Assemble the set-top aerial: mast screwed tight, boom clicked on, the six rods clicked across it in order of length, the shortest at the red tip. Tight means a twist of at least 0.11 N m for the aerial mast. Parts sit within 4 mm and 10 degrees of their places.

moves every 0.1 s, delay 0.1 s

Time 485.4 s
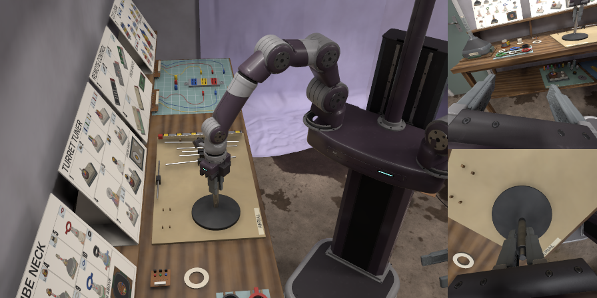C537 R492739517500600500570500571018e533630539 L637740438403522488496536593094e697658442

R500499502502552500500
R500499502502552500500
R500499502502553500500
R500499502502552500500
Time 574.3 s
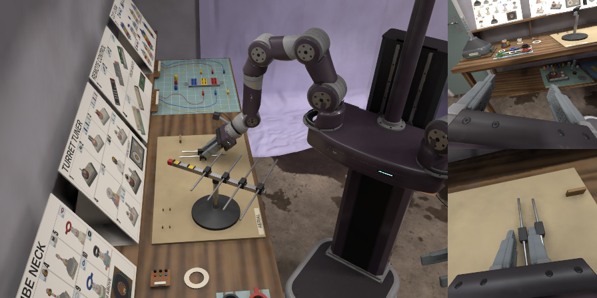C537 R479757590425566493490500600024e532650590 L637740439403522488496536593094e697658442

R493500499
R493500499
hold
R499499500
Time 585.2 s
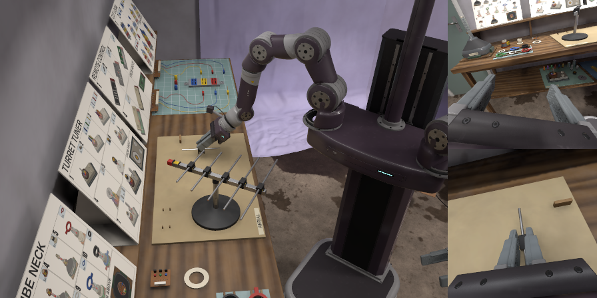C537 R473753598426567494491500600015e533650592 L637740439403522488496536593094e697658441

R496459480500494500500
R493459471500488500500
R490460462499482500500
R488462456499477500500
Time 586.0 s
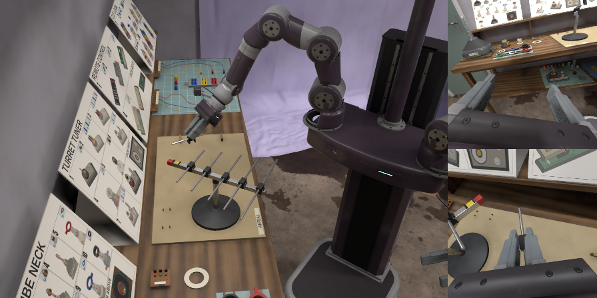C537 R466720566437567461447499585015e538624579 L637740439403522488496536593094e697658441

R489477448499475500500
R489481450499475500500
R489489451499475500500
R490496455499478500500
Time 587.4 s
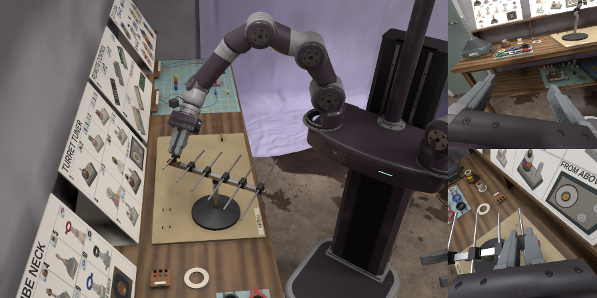C537 R459712530468567433410500543015e526624567 L637740439403522488496536593094e697658441

hold
hold
R501500500
R501503500
R501505500500500501500
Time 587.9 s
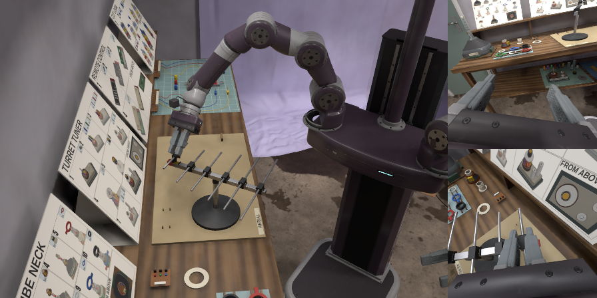C537 R459713530468567433410500543015e526624567 L637740439403522488496536593094e697658441

R501505500
R501504500
R501504501
R500505501
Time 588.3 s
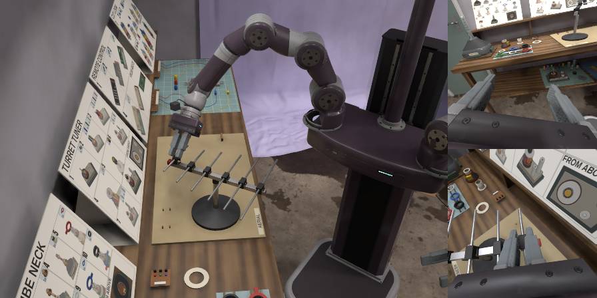C537 R459715530467567433410499543015e525626567 L637740439403522488496536593094e697658441

R500505501
R501505501
R501505501
R500505500
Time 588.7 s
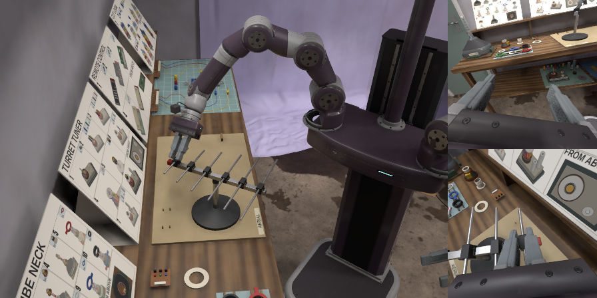C537 R459718530467567433410499543015e524627567 L637740439403522488496536593094e697658441

R501505500
R501508500
R501510500
R501512500
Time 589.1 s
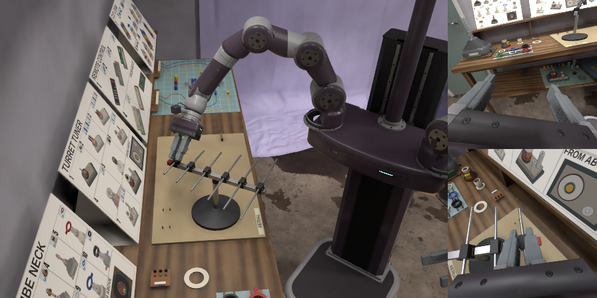C537 R459718531466566433410498543015e523628567 L637740439403522488496536593094e697658441

R499500500500500499500
R500500500
hold
hold
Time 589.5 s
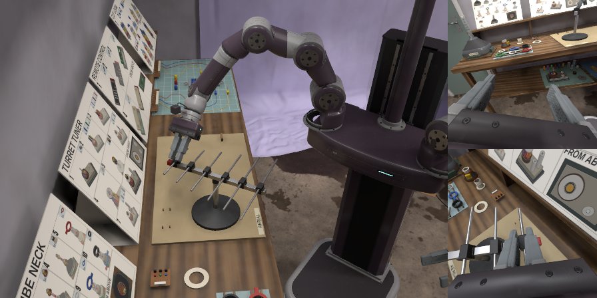C537 R459718530467566433410499543015e523628567 L637740439403522488496536593094e697659441

hold
hold
R501499500501500500500
R501498500
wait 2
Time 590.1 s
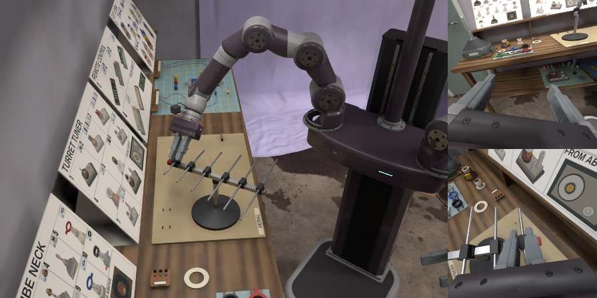C537 R459718530467567433410499543015e524628567 L637740439403522488496536593094e697658441

R501497501
hold
hold
R501499501
hold
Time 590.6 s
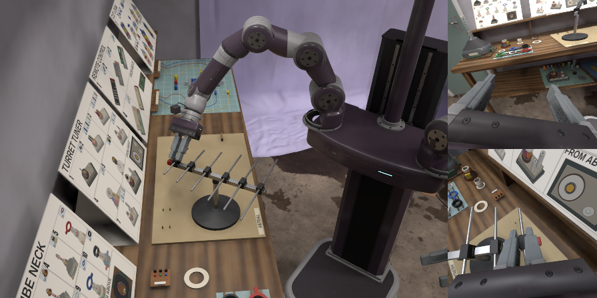C537 R459718530467567433410499543015e524627567 L637740439403522488496536593094e697658441

hold
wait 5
R501499501500500500514
hold
hold
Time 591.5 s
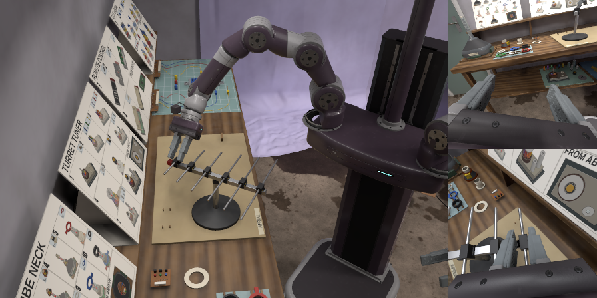C537 R459718530467567433410499543029e524628567 L637740439403522488496536593094e697658441

hold
R500498501
R502492503
R504485508500500500513
R508477516
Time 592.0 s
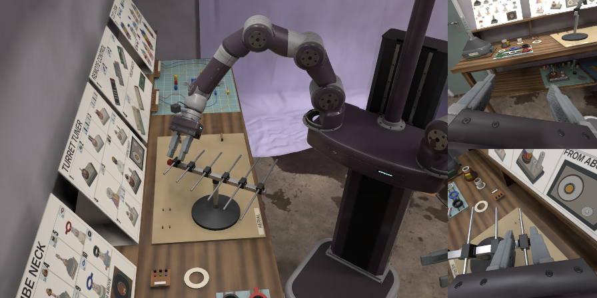C537 R459717531467567433410499543029e525626567 L637740439403522488496536593094e697658441

R512471524500500499533
R516469530
R516471532500499500506
R512479525
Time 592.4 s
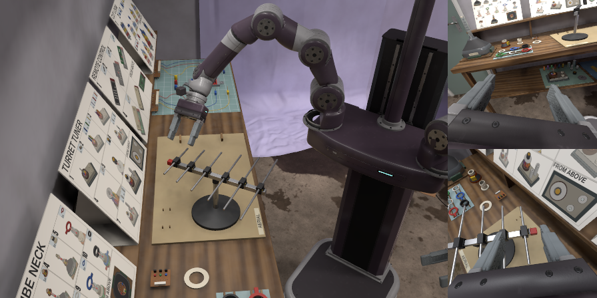C537 R464705541467567434410499544064e532618572 L637740439403522488496536593094e697658441

R507488515
R503494507
R501498502
hold
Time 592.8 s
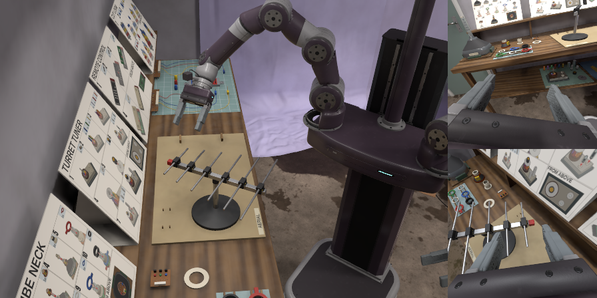C537 R468698548467567433410499543070e537614575 L637740439403522488496536593094e697658441

hold
hold
hold
hold
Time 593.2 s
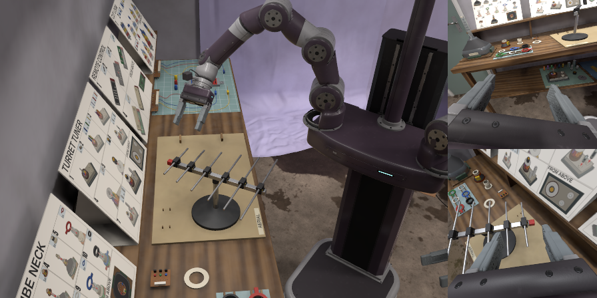C537 R468698548468567433410499543070e537614575 L637740439403522488496536593094e697658441

hold
hold
hold
hold
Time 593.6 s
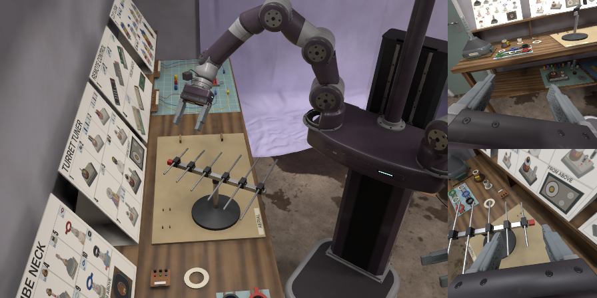C537 R468698548468567433410499543070e537614575 L637740439403522488496536593094e697658441

done
